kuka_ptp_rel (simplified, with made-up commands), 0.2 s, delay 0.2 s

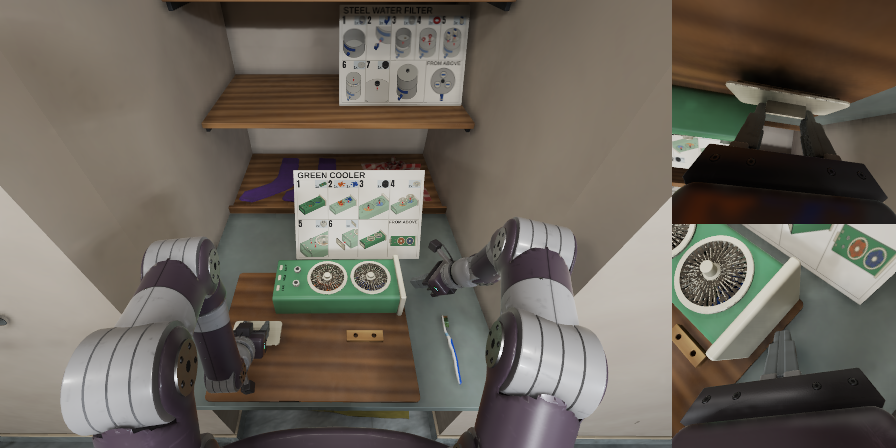R joints 21 44 31 78 73 37 45, 549 -236 78, 39 47 -79, 77 -64 0, 0. L joints 8 31 59 107 -6 -67 -3, 424 215 51, 77 0 -64, 0 100 0, 49. Torso joints 759. Base. Camera 26 0 819, 72 0 -69, 0 -100 0

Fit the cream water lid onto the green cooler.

R: PTP_REL {A1 -0.04, A2 0.09, A3 -0.08, A4 -0.07, A5 -0.08, A6 -0.01, A7 0.13}
R: GRIP(0.4)
L: PTP_REL {A1 -0.13, A2 -4.77, A3 -1.86, A4 4.15, A5 0.09, A6 2.32, A7 -0.62}
L: GRIP(38.9)
